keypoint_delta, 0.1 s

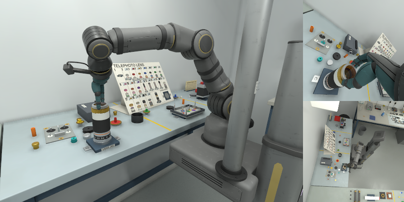R -173 161 531, 0 100 0, -24 0 97, 46, tips 15 9 105, 20 68 105, 5 68 105. Base. Camera 314, 0 27 96, 100 -2 0

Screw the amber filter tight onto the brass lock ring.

R501500499496499514503499486t500518497i499490499m500491498 B500500500
